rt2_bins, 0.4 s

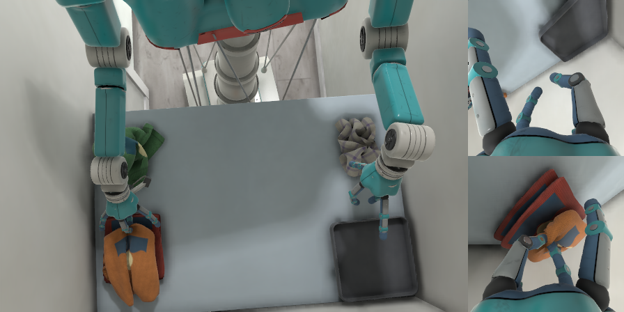R 447 -403 875, 64 -10 -76, 75 -11 65, 0, tips 0 -4 122, 76 0 122, 0 8 125, -75 0 122. L 510 187 1050, 46 -22 -86, 13 98 -18, 22, tips 0 17 123, 96 0 109, 0 -18 123, -96 0 109. Base. Camera 456 -111 1932, -13 3 -99, 22 98 0

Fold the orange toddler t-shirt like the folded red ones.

0 127 129 125 128 129 128 255 128 128 128 128 128 128 128 128 128 128 128 128 128 128 128 128 128 128 210 128 128 128 128 128 128 128 128 128 128 128 128 128 128 128
